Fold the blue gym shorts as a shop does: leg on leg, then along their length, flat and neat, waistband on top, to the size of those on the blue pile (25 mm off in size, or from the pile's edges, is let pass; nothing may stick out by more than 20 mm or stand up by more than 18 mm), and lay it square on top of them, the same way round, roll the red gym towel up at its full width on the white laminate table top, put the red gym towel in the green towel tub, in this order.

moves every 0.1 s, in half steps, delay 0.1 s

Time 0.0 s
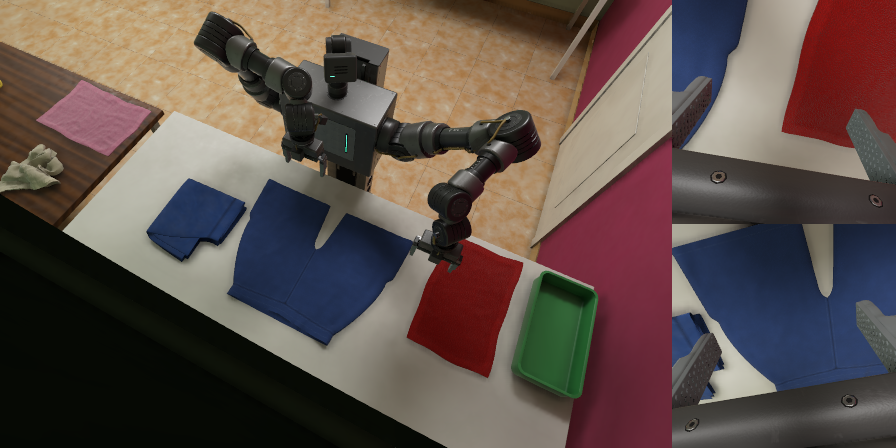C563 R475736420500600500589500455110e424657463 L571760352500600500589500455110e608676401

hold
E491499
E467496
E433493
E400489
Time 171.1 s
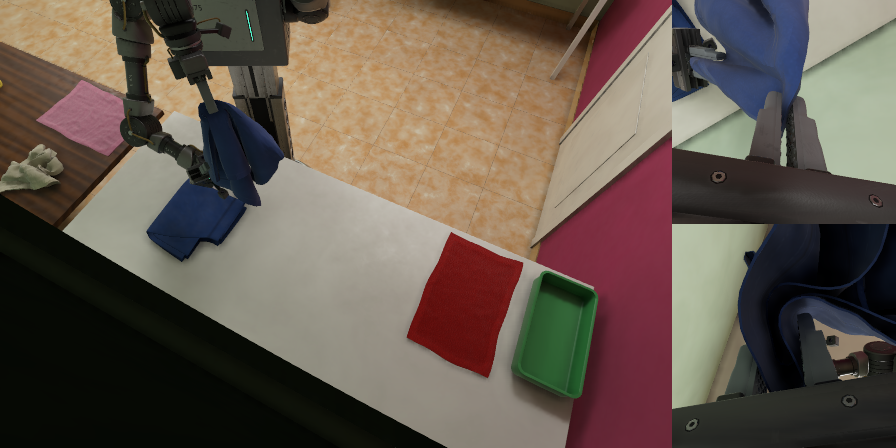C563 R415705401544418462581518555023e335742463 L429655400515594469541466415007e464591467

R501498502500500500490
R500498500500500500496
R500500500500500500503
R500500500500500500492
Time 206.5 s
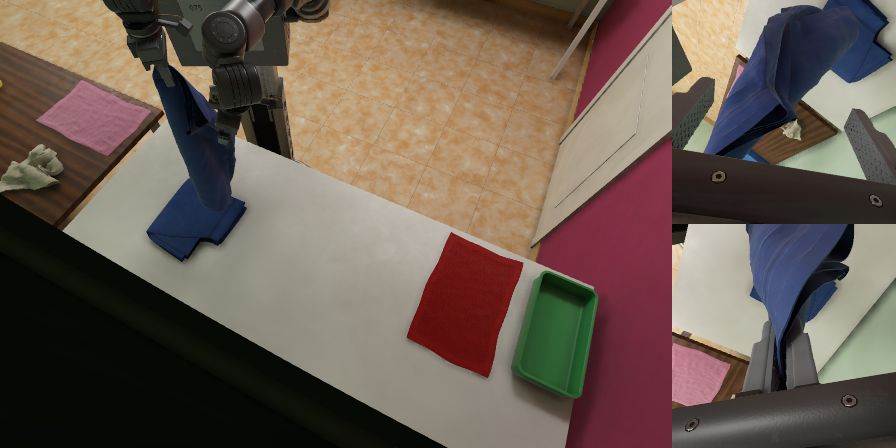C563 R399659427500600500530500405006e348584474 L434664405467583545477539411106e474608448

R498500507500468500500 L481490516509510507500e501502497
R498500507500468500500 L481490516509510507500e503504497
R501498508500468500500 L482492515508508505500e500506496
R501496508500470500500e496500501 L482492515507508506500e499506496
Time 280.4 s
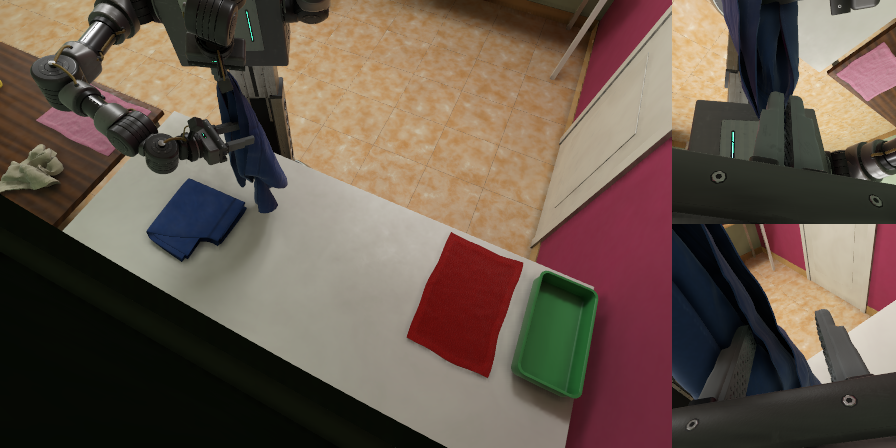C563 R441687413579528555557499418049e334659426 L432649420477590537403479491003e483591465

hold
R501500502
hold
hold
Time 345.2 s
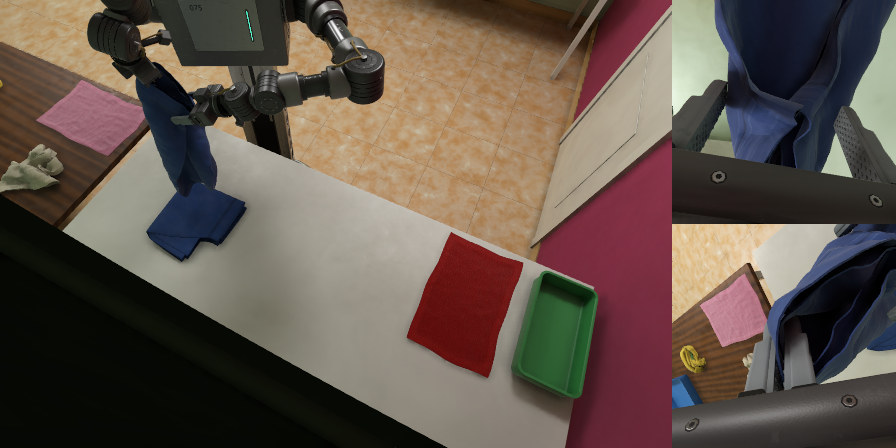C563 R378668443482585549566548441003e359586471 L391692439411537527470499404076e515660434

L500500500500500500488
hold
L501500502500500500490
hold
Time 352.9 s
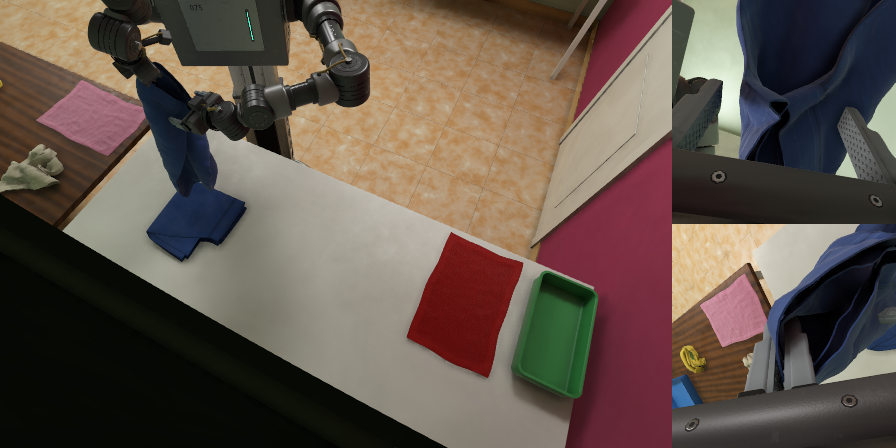C563 R379668443482585549566548441003e359586471 L393692440427535558442512419095e505660430

L500498504512528498500
L502500506510526498500
L502500506507520497500
L501500504504512499500
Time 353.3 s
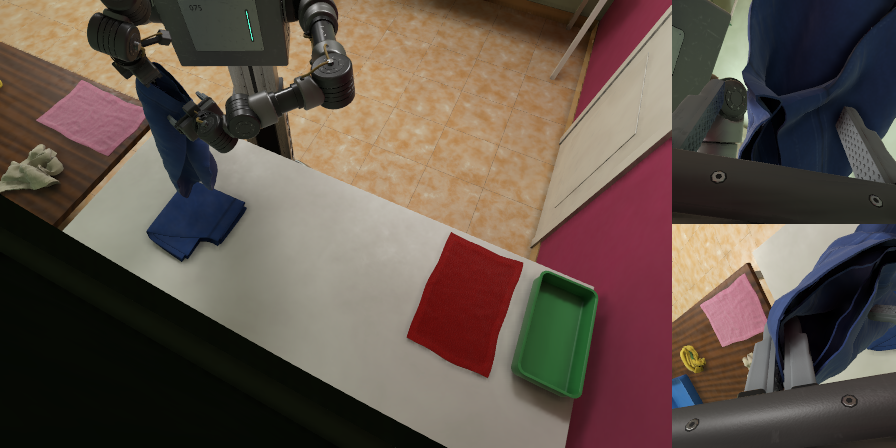C563 R378668443482585549566548441003e359586471 L393692441441531575427520435092e494658428

hold
hold
L500498500500500500487
hold
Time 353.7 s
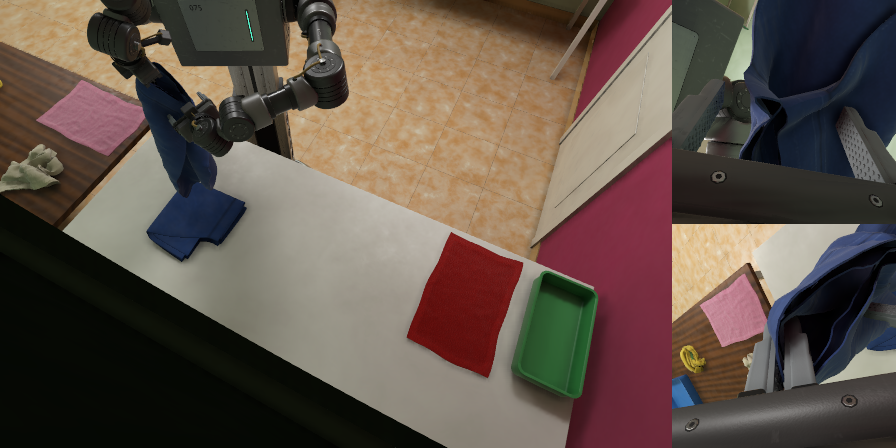C563 R378668443482585549566548441003e359586471 L393692441444530577425521437092e493658428

hold
hold
L501500502500500500488
L501500502
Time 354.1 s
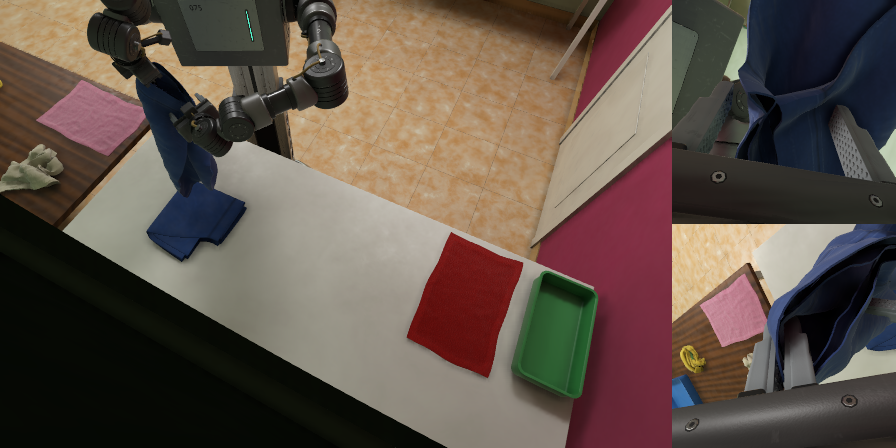C563 R378668443482585549566548441003e359586471 L393692441444530577425521438067e492658428

hold
hold
L500500500500500500490
hold
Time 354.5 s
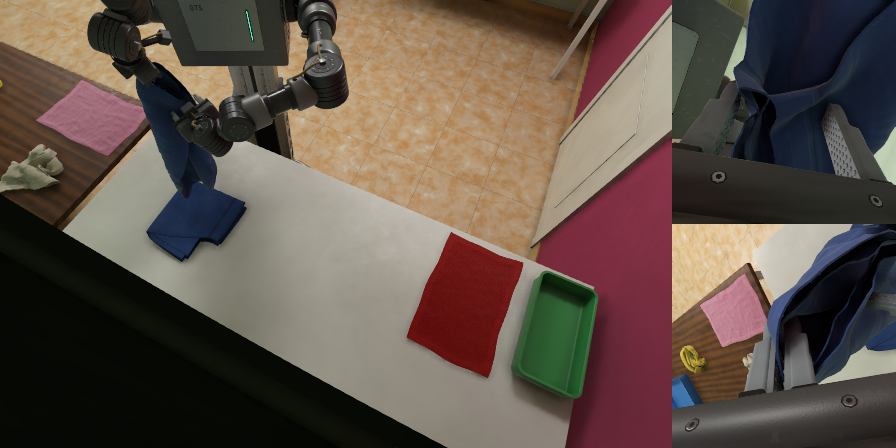C563 R378668443482585549566548441003e359586471 L393692441444530577425521438060e493658428

hold
hold
hold
hold
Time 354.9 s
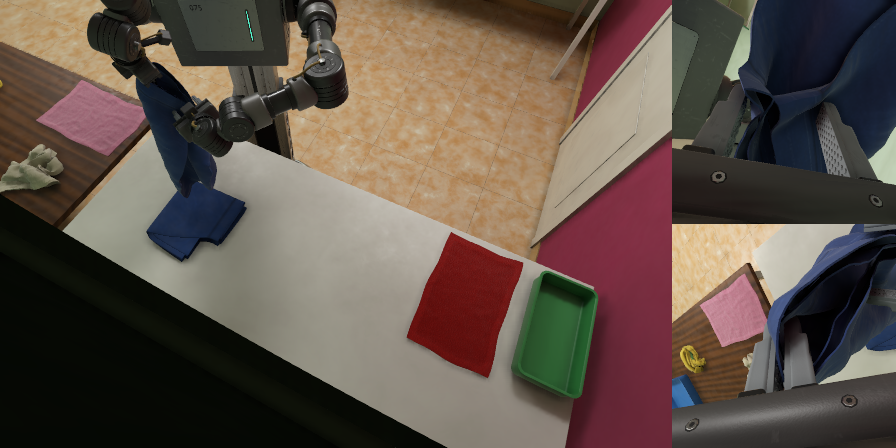C563 R378668443482585549566548441003e359586471 L393692441444530577425521438057e492658428

hold
hold
hold
hold
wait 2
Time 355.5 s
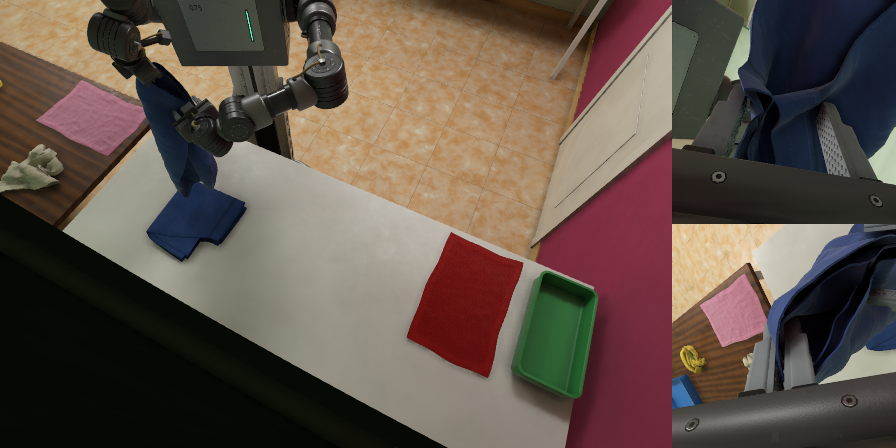C563 R378668443482585549566548441003e359586471 L393692441444530577425521438057e492658428

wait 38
L501500502500500500490
hold
hold
L500498500
hold
hold
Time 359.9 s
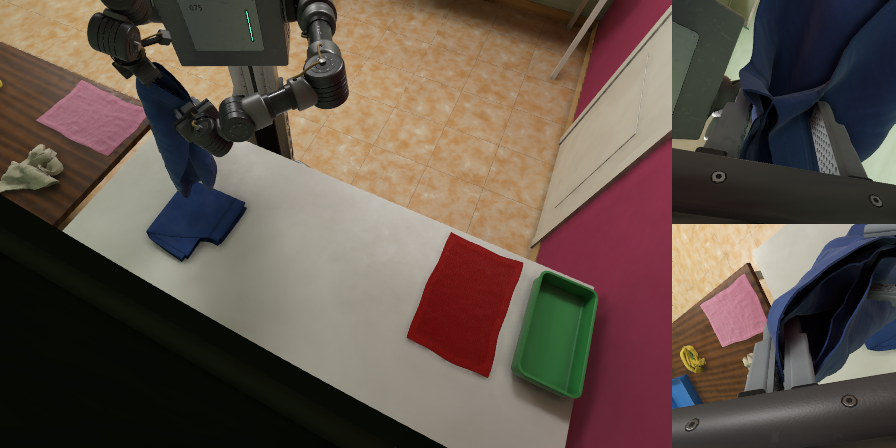C563 R378668443482585549566548441003e359586471 L393692441444530577425521438047e493658428

L498500501500500500490
L500500500500500500490
L501500502
hold
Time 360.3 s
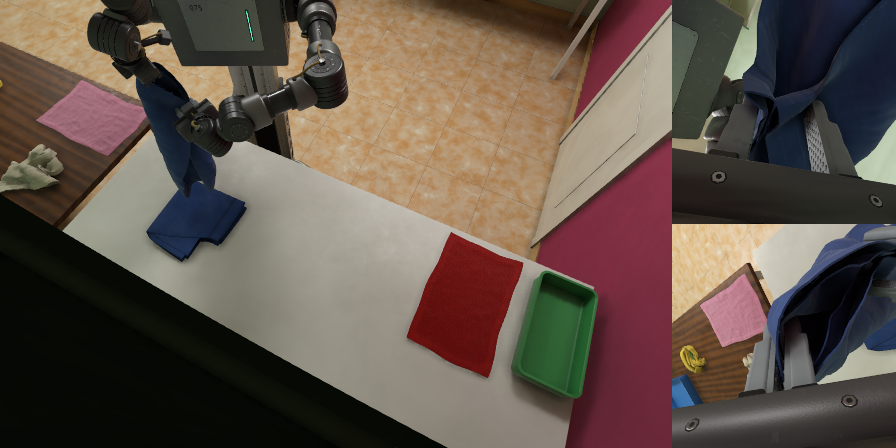C563 R378668443482585549566548441003e359586471 L393692441444530577425521438037e492658428

hold
L500500500500500500494
hold
hold
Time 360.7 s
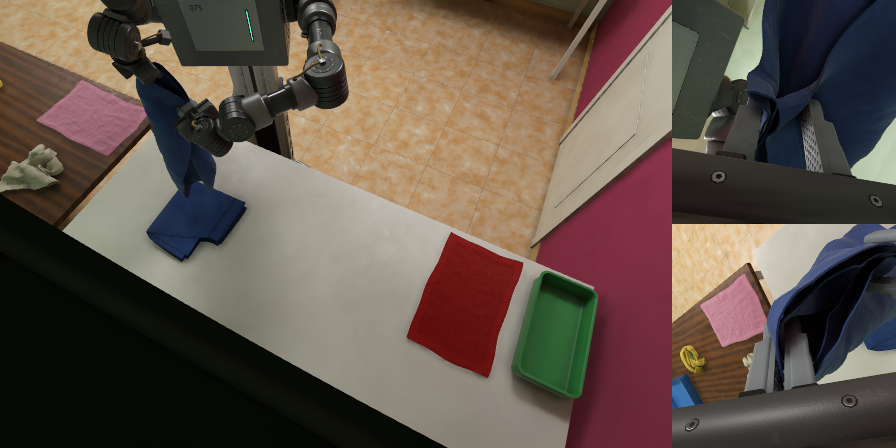C563 R378668443482585549566548441003e359586471 L393692441444530577425521438031e493658428

hold
L501500502500500500493
hold
hold
hold
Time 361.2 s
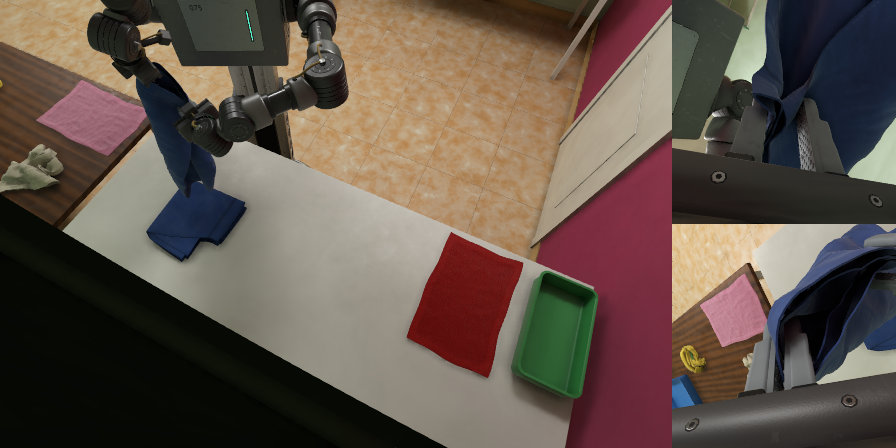C563 R378668443482585549566548441003e359586471 L393692441444530577425521438024e493658428

L500498500500500500496
hold
hold
hold
L499500503500500500497
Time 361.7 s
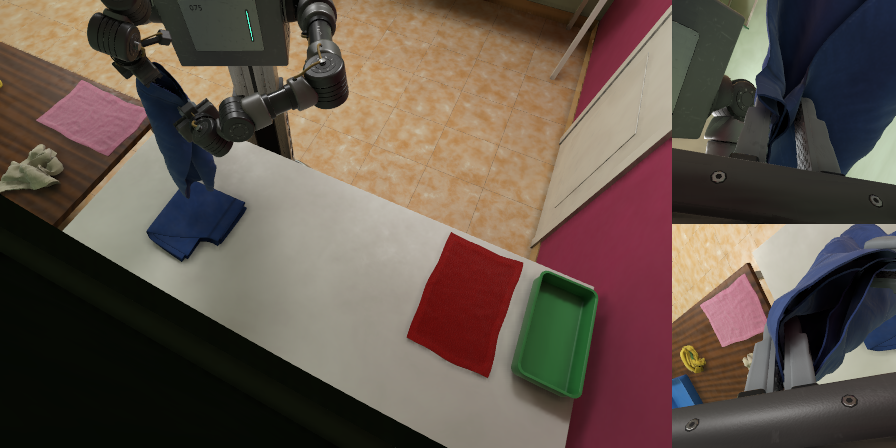C563 R378668443482585549566548441003e359586471 L393692441444530577425521438020e493658428

hold
L500500500
hold
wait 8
L501500502497500499496
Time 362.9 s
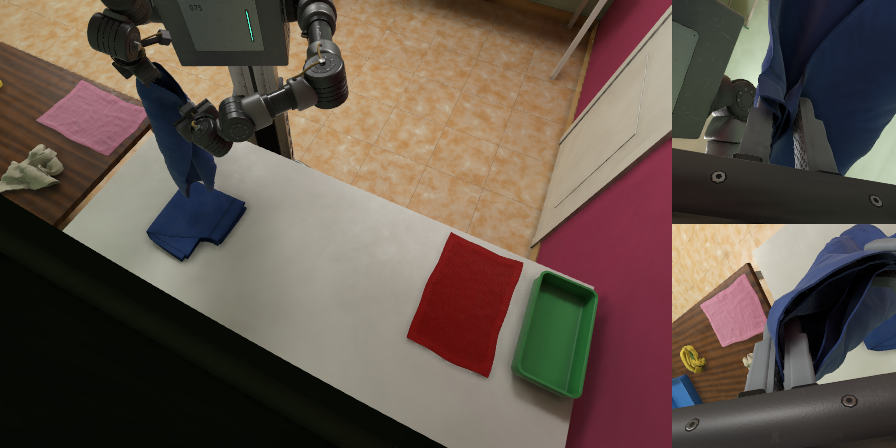C563 R378668443482585549566548441003e359586471 L393692441444530577425521438017e492658428

L501500504497500499492
hold
hold
hold
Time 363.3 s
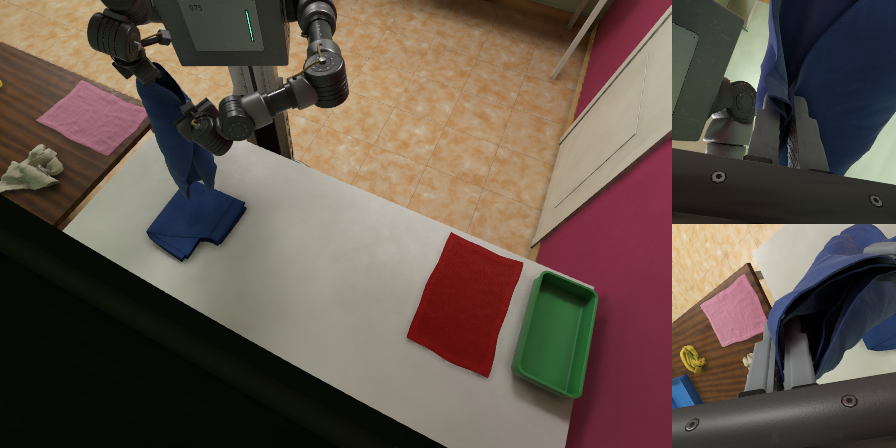C563 R378668443482585549566548441003e359586471 L393692441444531577425521437009e493658428

L500500500500500500495
hold
hold
hold
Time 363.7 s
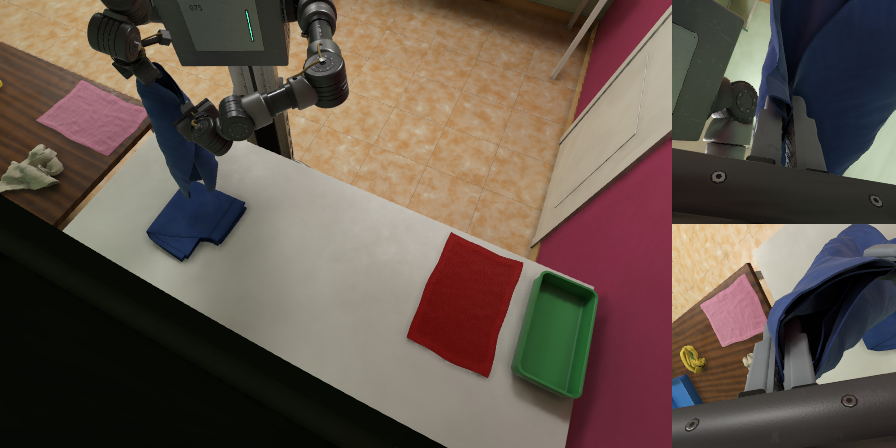C563 R378668443482585549566548441003e359586471 L393692441444531577425521437006e493658428

hold
hold
hold
hold
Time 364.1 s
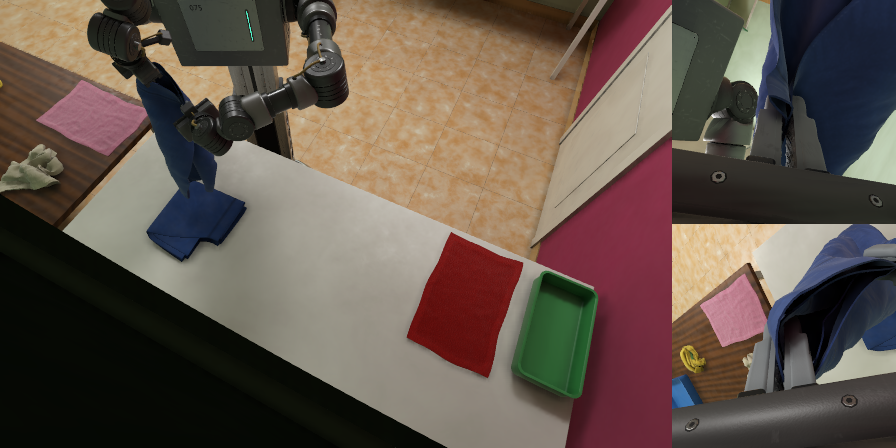C563 R378668443482585549566548441003e359586471 L393692441444531577425521437006e493658428

hold
hold
hold
hold
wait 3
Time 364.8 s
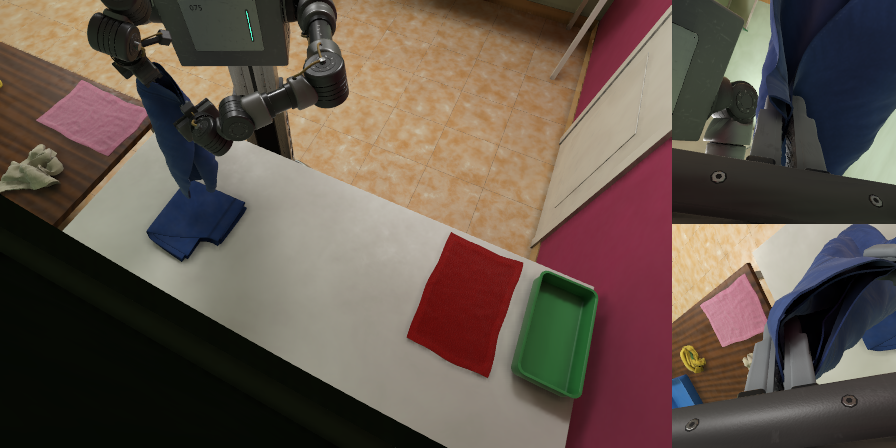C563 R378668443482585549566548441003e359586471 L393692441444531577425521437006e493658428

hold
hold
hold
hold
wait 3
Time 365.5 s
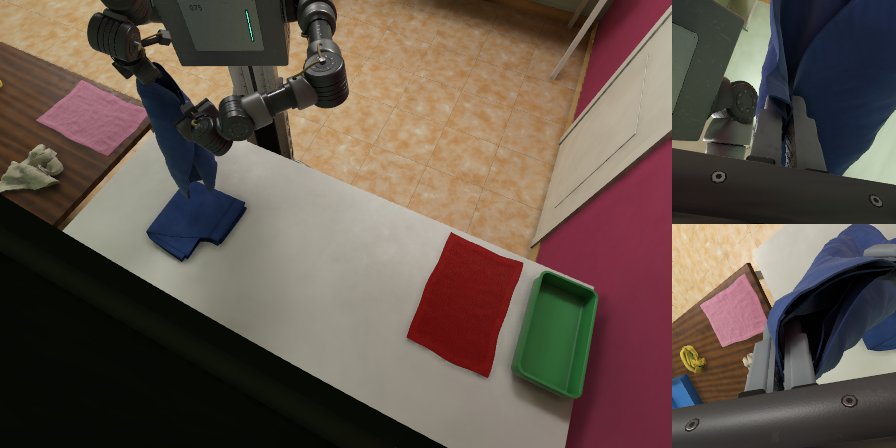C563 R378668443482585549566548441003e359586471 L393692441444531577425521437006e493658428

hold
hold
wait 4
R504500500500502500500 L506500498499500498500
R508500499497504499500 L510500494497500497500
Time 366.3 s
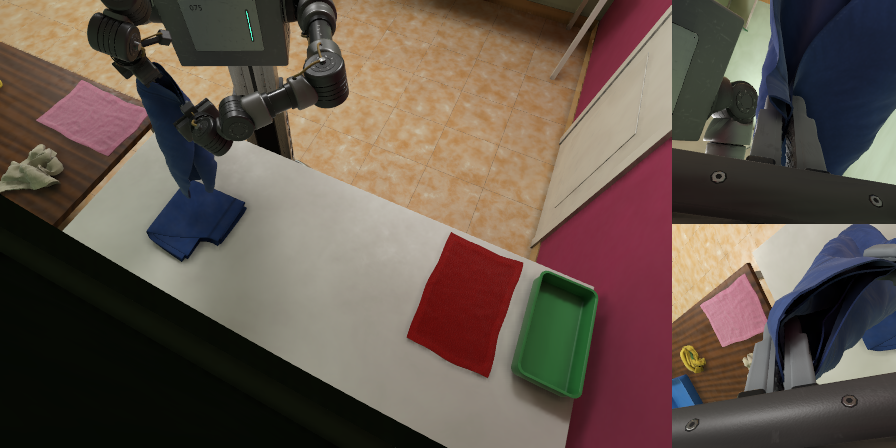C563 R378668443482585549566548441003e359586471 L393692441444531577425521437006e493658428

R511500496497504499500 L513500490494500496500
R513500495496506500500 L515500490492500497500
R516502496496506501500 L519500488492502495500
R518502495494506500500 L522500485490502495500
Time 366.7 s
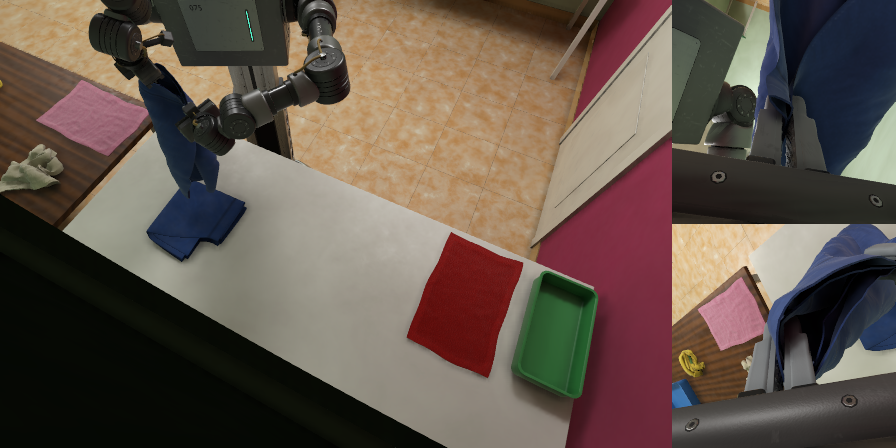C563 R380668442484586548564546439003e358587470 L395692439445535576425521437006e493654428

R519504493494508500500 L524500484490502495500
R521504492494508500500 L525500482489502494500
R521504492494508500500 L526498479486502492500
R523502493492508501500 L530498478486502492500
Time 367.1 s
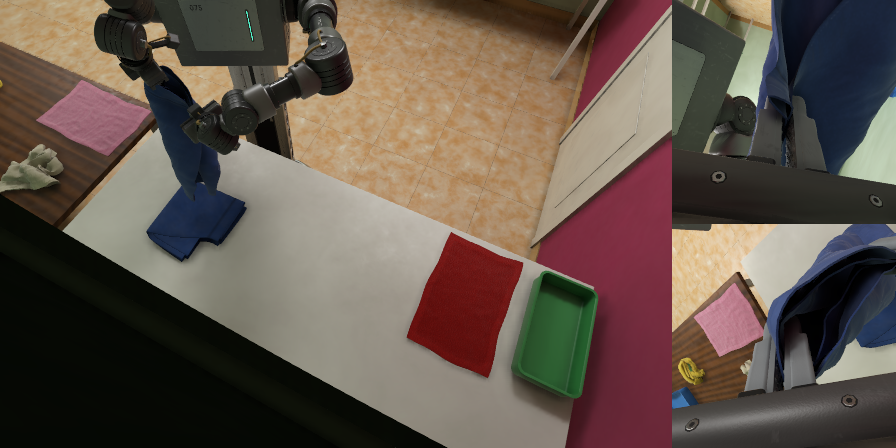C563 R385669440486588545560544433003e356588467 L401692435448544574425519436006e494646430

R525502492491510499500 L532498477486502492500
R527504492491510499500 L532498477486502492500
R527504492491510499500 L533496474484502493500
R528504489492510501500 L534496472484502491500
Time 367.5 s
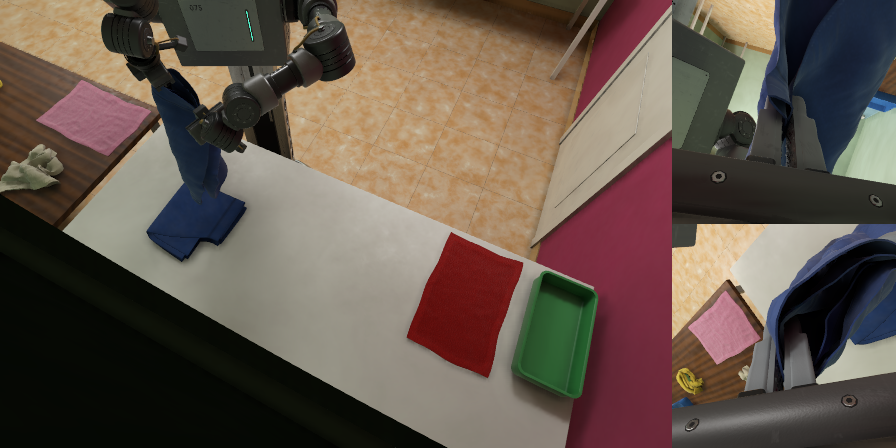C563 R390670439489591541556539427003e355590465 L407692430451553570425516435006e494637432

R528504489492512501500 L536494471484502491500
R530506488489512500500 L534494472484504491500
R530506488489512500500 L536492471483504489500
R528506489489512500500 L533490470483502489500
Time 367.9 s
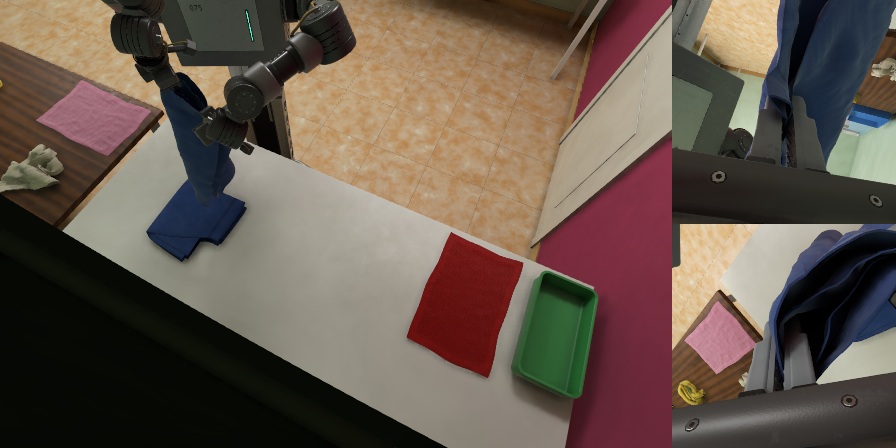C563 R396672436492593535549535420003e355592462 L415691424456563564425513435006e493628436

R528504489490512502500 L533490470481502490500
R530504488489512500500 L536490471482502492500
R532504488489510500500 L538490470482504492500
R532504490489510500500 L536488471483504489500
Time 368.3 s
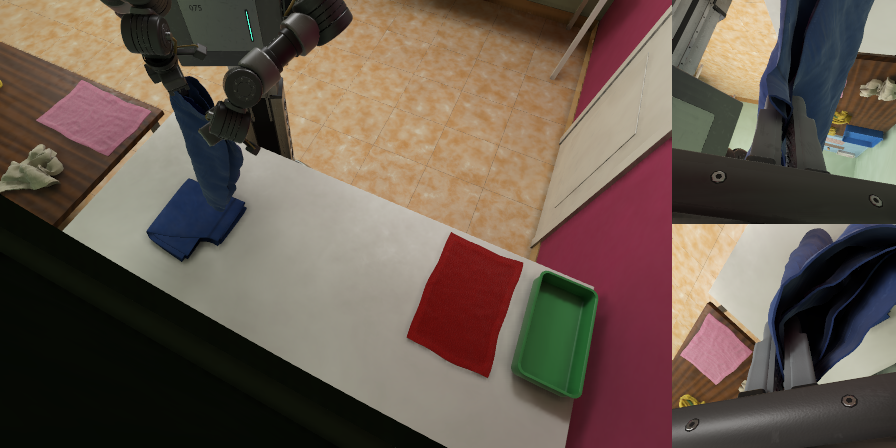C563 R402673434494595529542529414003e357593460 L422689418462574556425510435006e491620440

R530504488490512502500 L533488470483502489500
R530506488489512500500 L532488471483502489500
R528504489489512500500 L530488471482502492500
R528504489491510499500 L530488473482504492500
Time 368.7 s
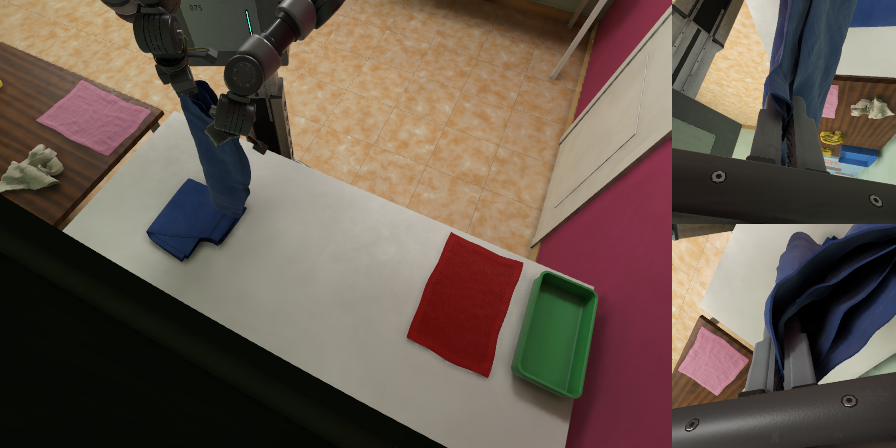C563 R408674431495597523535523409003e360595459 L429686411468582547424508435006e487613444

R528504489492510501500 L531488475484504491500
R528504489490510502500 L529486476484502491500
R526504490489512500500 L527488477484502491500
R524504491491510499500 L525488477484502491500
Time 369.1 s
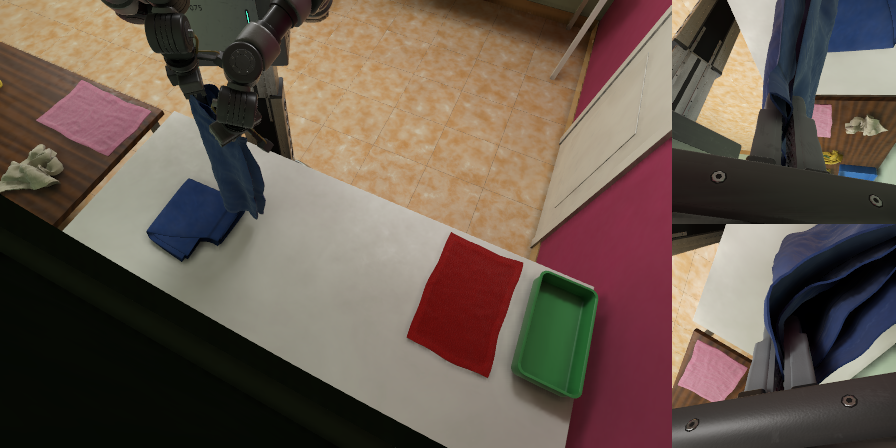C563 R414675429496599517528517406003e363596458 L435684406474589538423505436006e484607448

R522504491492510501500 L524488480486502492500
R522502489492510501500 L522488481486502492500
R522502491492508501500 L523490482486502492500
R521502492494508500500 L521490483489502494500e492492507
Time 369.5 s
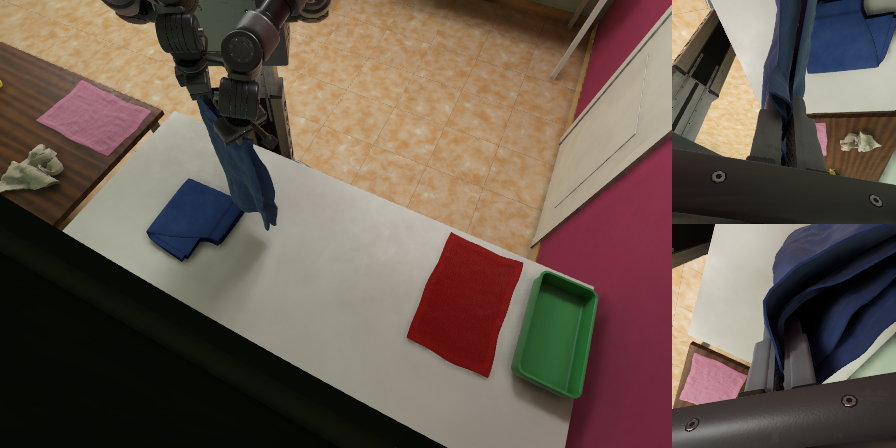C563 R418676426497599511521512403003e367597458 L440682402479593529422503437006e482604451

R519502495494508500500 L518490486489502494500e495496504
R517502493494508500500 L516492487489502494500
R513502495494506500500 L515494488490502495500
R511502496496504500500 L513494490492500495500
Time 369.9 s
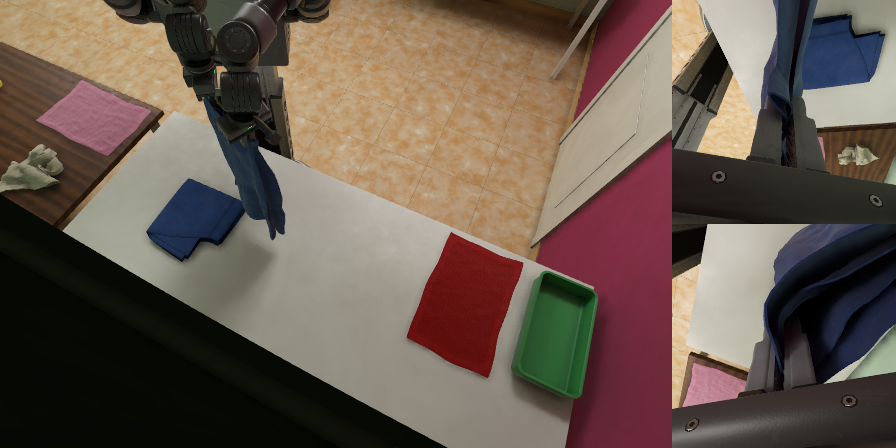C563 R422677425497600507516508402003e370598458 L444680399484596522422501438006e481603452

R509500496496504500500 L512494491494500496500
R507500497496504500500 L510494494494500496500
hold
R500498500
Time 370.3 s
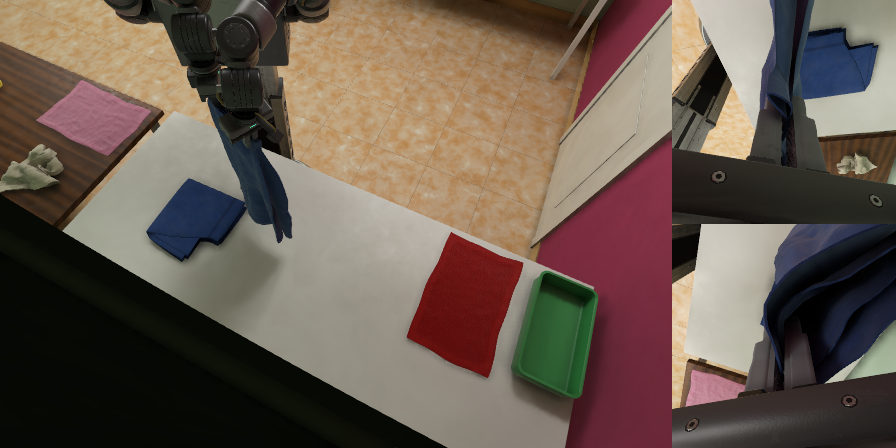C563 R425678424497600504514505401003e371598458 L446679397486597518422500438006e481602453

hold
L500500500
hold
R499498503
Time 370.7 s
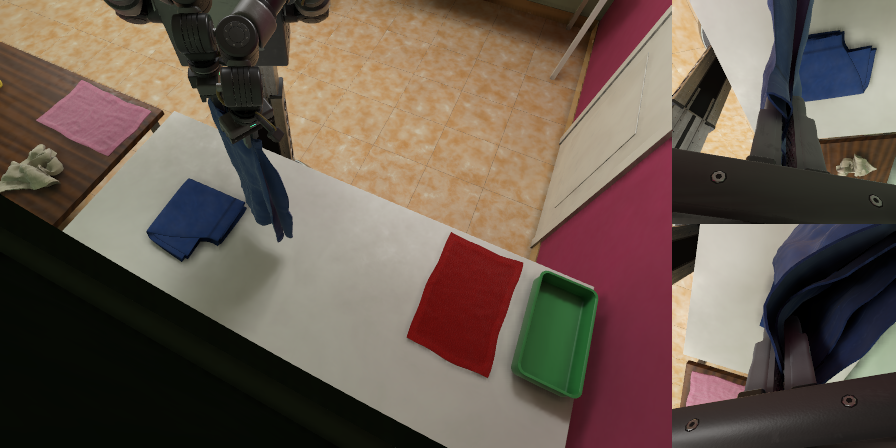C563 R425678424497600504514505401003e371598458 L446679397486597518422500438006e481602453

hold
hold
hold
hold
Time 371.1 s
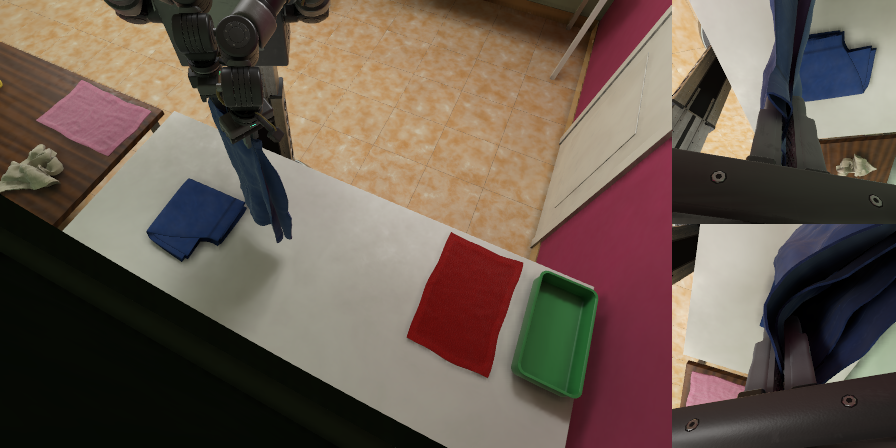C563 R425678424497600504514505401003e371598458 L446679397486597518422500438006e481602453

hold
hold
hold
hold
hold
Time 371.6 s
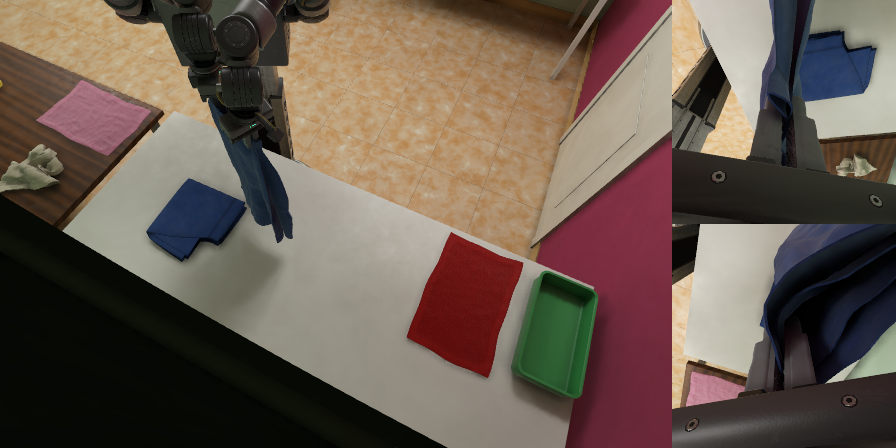C563 R425678424497600504514505401003e371598458 L446679397486597518422500438006e481602453

hold
hold
hold
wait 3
B501500494
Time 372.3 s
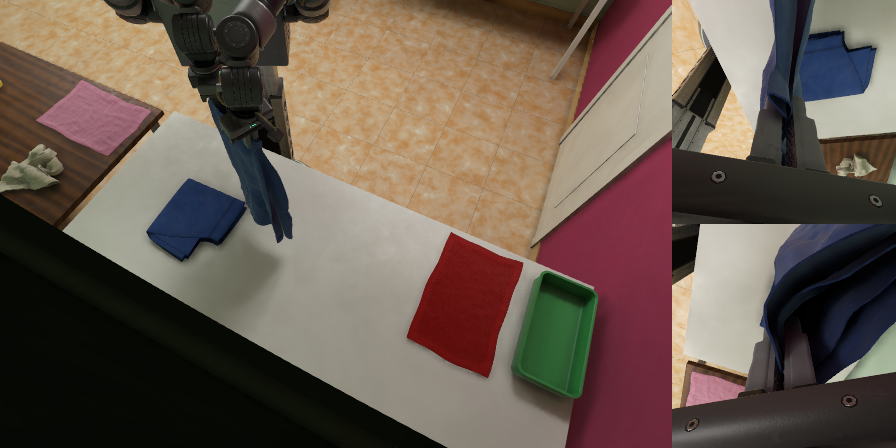C563 R425678424497600504514505401003e371598458 L446679397486597518422500438006e481602453

B503500481
R496498500 L497500499 B506500465
B509500450
R488500497 B511499439
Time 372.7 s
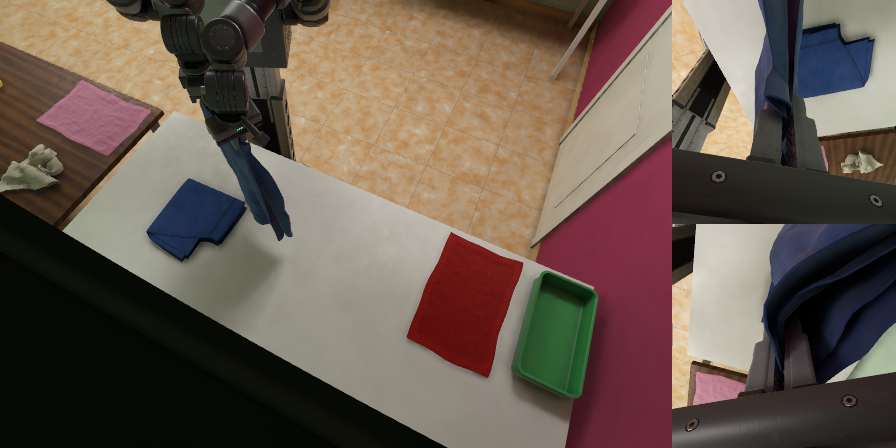C563 R415677422497600504505504400003e364598460 L433679393487597519416500445006e472602445

L491502496 B511499433
R492498502500502500500 L493500499500502500500 B512499431
B512499432
B511499437
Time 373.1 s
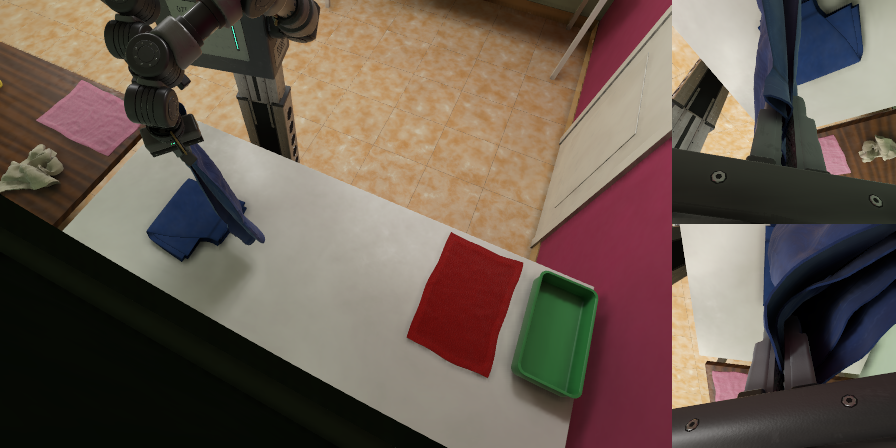C563 R392678418499600505486505401003e352598465 L404679387492597522407500462006e457602433

B509499448
B507500459
B504500473
R504498501 L506498500
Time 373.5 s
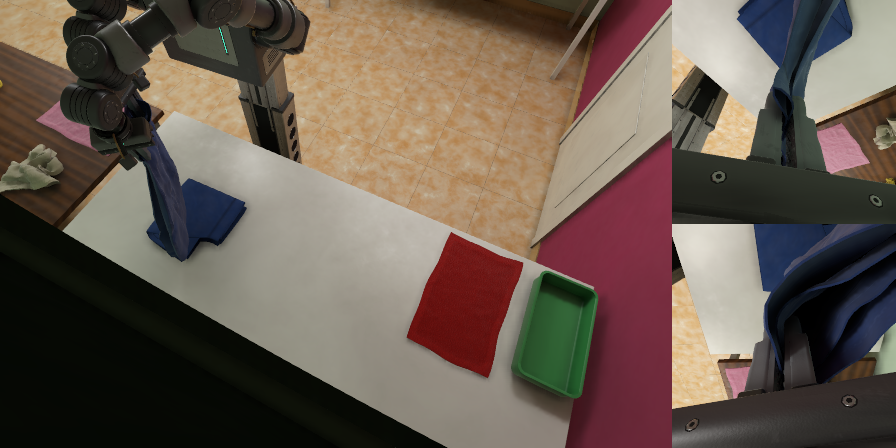C563 R374678420499600505471505404003e341598472 L382679387495597522403500476006e439602423

L510498501
hold
hold
hold
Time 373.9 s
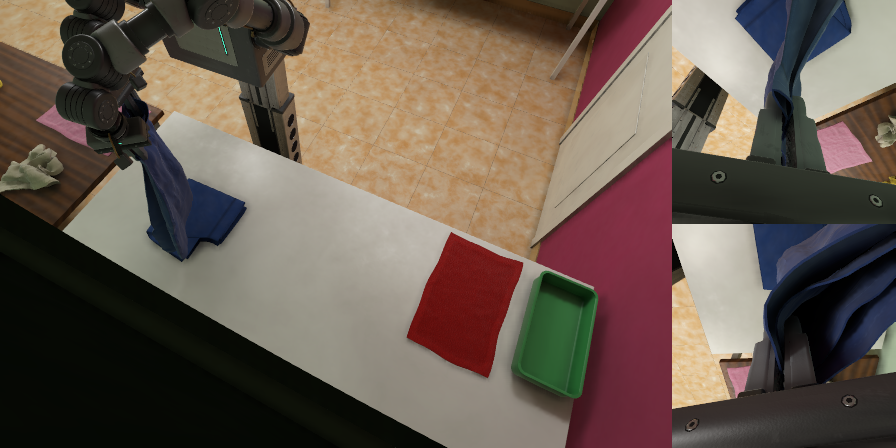C563 R374678420499600505470504405003e340598473 L382679387495597522403500477006e437602423

hold
hold
hold
R503496503500500500500
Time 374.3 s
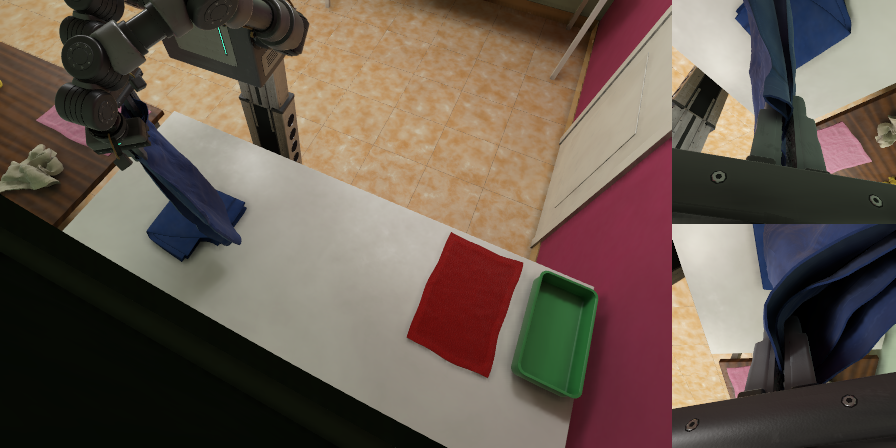C563 R373678420499600505470505405003e340598473 L381679387495597522403500477006e437602423

hold
hold
hold
hold
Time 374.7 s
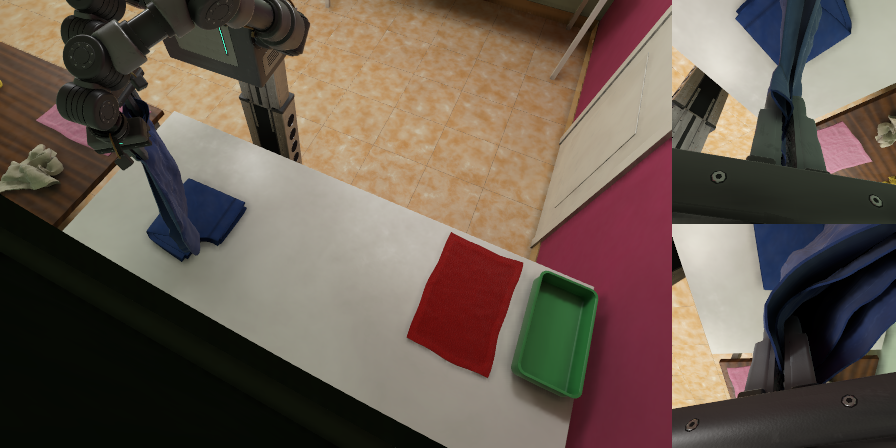C563 R374677420499600505471505405003e340598473 L382679387495597522403500477006e437602423

R499498501
hold
hold
hold
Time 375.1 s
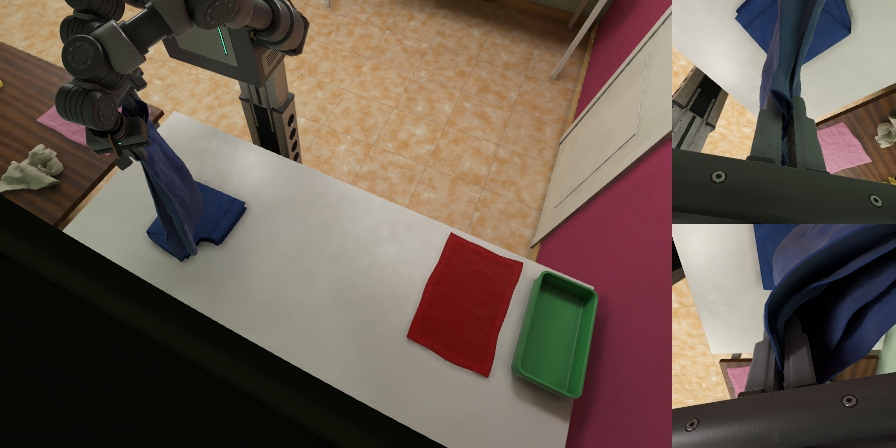C563 R374677420499600505471505405003e340598473 L382679387495597522403500477006e437602423

hold
hold
hold
hold
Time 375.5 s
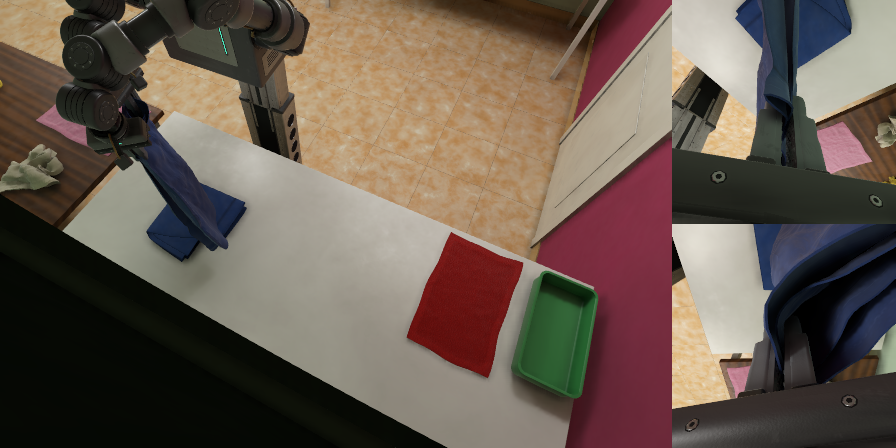C563 R374677420499600505471505405003e340598473 L382679387495597523403500477006e437602423

hold
hold
hold
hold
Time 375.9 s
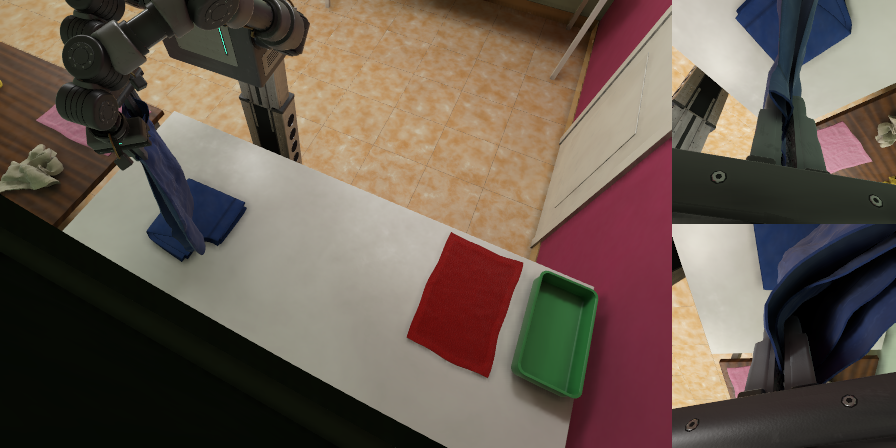C563 R374677420499600505471505405003e340598473 L382679387495597523403500477006e437602423

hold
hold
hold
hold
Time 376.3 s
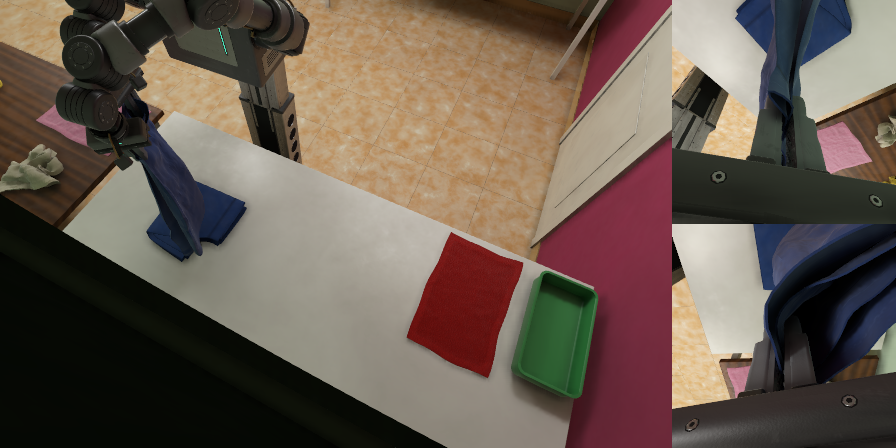C563 R374677420499600505471505405003e340598473 L382679387495597523403500477006e437602423

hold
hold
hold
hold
